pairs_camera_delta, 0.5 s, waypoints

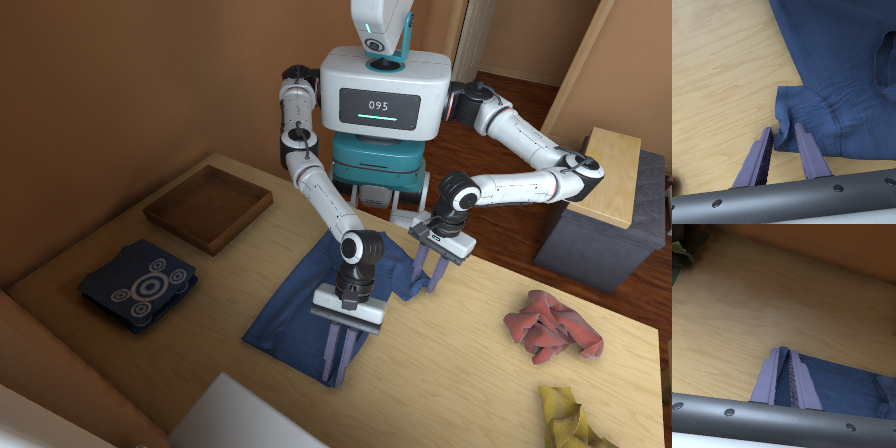R -4 289 660, -20 96 21, -94 -24 24, 16. L 207 135 816, -10 77 63, -71 -50 50, 34. Base. Camera 690, 0 -70 -71

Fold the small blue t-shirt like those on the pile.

R: position x=-4 y=+2 z=+4 rotation rx=+0.4 ry=+0.3 rz=-0.2 | L: position x=-4 y=-1 z=+5 rotation rx=+0.1 ry=+0.2 rz=-0.3 grip=-19 | base forward=+0 left=+0 turn_left=+0.0
